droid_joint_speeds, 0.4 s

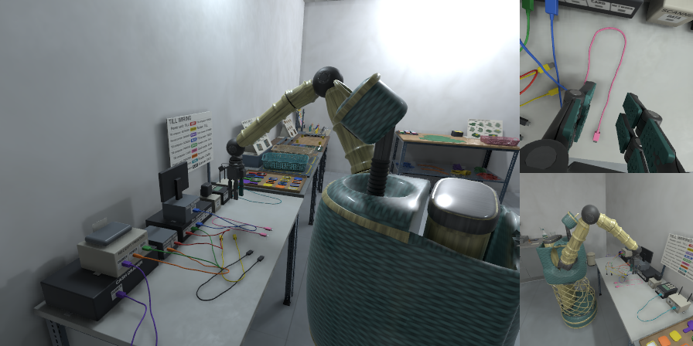R joints 149 13 14 106 -25 -49 10, 724 -202 964, 1 -1 -100, 21 -98 1, 40. Torso joints 521. Base. Camera -106 699 1474, 58 -76 -31, -79 -61 2

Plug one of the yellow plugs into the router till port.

[0.19, -0.24, 0.16, 0.35, 0.15, 0.18, 0.40, 0.64, -0.003, 0.000, 0.000, 0.000]
